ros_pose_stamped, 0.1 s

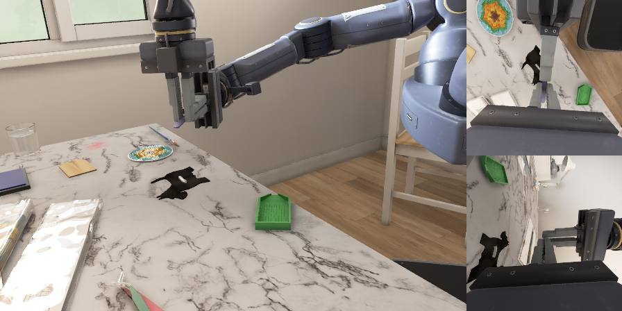R 580 298 126, 0 100 -5, 0 5 100, 2. L 579 330 133, 0 0 -100, -100 0 0, 9. Camera 329 942 300, 25 -90 -35, -97 -24 -6
right_pose: {position: {x: 0.5798, y: 0.2978, z: 0.1262}, orientation: {x: -0.001, y: 0.724, z: 0.690, w: 0.002}}
right_gripper: {position: 0.0024}
left_pose: {position: {x: 0.5794, y: 0.3299, z: 0.1333}, orientation: {x: 0.706, y: -0.708, z: 0.001, w: 0.001}}
left_gripper: {position: 0.0093}

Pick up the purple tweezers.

right_pose: {position: {x: 0.5798, y: 0.2978, z: 0.1263}, orientation: {x: -0.001, y: 0.723, z: 0.691, w: 0.004}}
right_gripper: {position: 0.0000}
left_pose: {position: {x: 0.5793, y: 0.3299, z: 0.1330}, orientation: {x: 0.706, y: -0.708, z: 0.001, w: 0.001}}
left_gripper: {position: 0.0213}
